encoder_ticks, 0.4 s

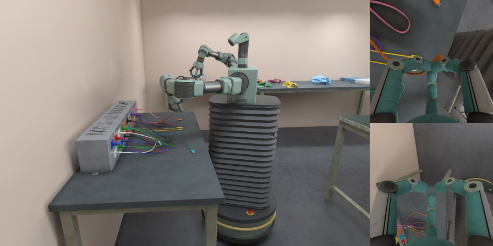R joints 142 72 -114 119 -124 117 24, 423 -412 268, 36 -13 -93, -87 31 -38, 13, tips 0 -14 132, 12 7 132, -13 8 133. L joints 94 54 -91 116 -88 82 -74, 404 148 117, -16 -49 -86, -26 -81 52, 0, tips 0 5 131, 6 -3 132, -7 -3 132. Torso joints 278. Base. Camera 11 1543 487, 24 -92 -30, -97 -24 -2
3664,2871,747,3405,633,3384,2317,13,0,-14,132,12,7,132,-13,8,133,3114,2663,1008,3364,1051,2982,1206,0,0,5,131,6,-3,132,-7,-3,132,278,0,0,2048

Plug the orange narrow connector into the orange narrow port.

3664,2870,747,3404,633,3384,2317,13,0,-15,132,12,7,132,-12,8,133,3125,2753,1032,3390,1016,2939,1403,17,0,-11,117,-17,10,107,18,10,107,278,0,0,2048
